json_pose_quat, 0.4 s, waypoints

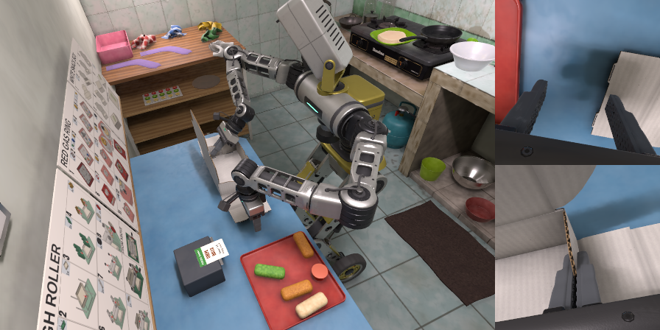R 458 -180 34, 75 2 -66, 0 -100 -3, 2. L 440 223 58, -2 -1 -100, 1 -100 1, 65. Base. Camera 598 783 832, -20 -70 -68, -93 36 -9
{"right": {"position": [0.458, -0.180, 0.034], "rotation": [0.015, -0.912, 0.005, -0.409], "gripper": 0.002}, "left": {"position": [0.440, 0.223, 0.058], "rotation": [0.003, 1.000, 0.004, -0.012], "gripper": 0.065}, "base": [0.000, 0.000, 0.000]}

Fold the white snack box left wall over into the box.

{"right": {"position": [0.458, -0.181, 0.031], "rotation": [0.017, -0.910, 0.005, -0.415], "gripper": 0.000}, "left": {"position": [0.442, 0.225, 0.014], "rotation": [0.000, 1.000, 0.004, -0.008]}, "base": [0.000, 0.000, 0.001]}
